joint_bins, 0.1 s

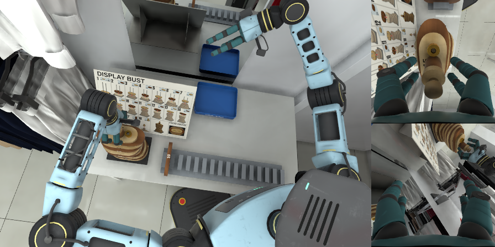R joints 86 33 -47 75 101 -84 -73, 585 -84 475, 23 74 -64, -52 65 56, 112, tips 19 -66 131, 19 66 131, -19 66 131, -19 -66 131. L joints 96 64 -85 101 94 -100 10, 474 309 286, 0 0 -100, -88 47 0, 62, tips 19 40 131, 19 -39 131, -19 -39 131, -19 39 131. Torso joints 729. Base. Camera 203 226 1006, 28 -20 -94, -35 -93 9

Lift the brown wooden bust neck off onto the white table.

128 128 128 128 128 128 128 255 128 128 128 128 128 128 128 128 128 128 128 128 128 128 128 128 128 128 128 147 128 128 128 128 128 128 128 128 128 128 128 128 128 128 128 128
